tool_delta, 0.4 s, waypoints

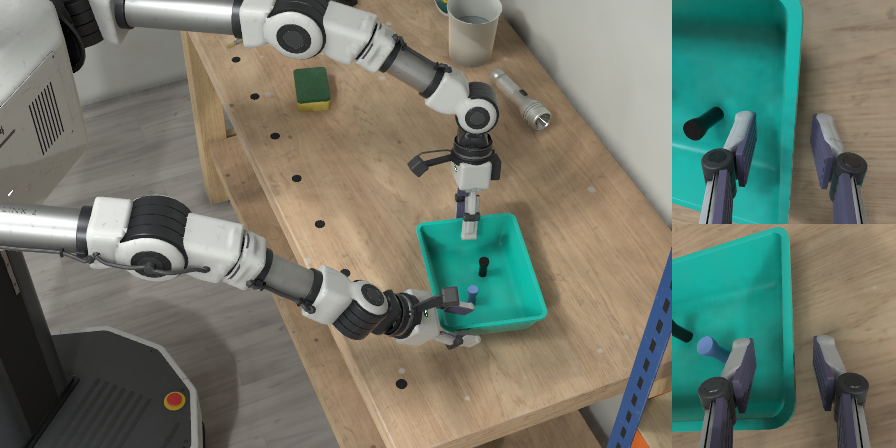R 181 1426 1042, 77 56 28, 14 28 -95, 41. L 199 1436 1261, -3 96 -29, -14 29 95, 39. Camera 2363, -1 75 66, 100 2 0

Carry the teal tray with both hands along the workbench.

R498501511500501500500 L500500500500500500500
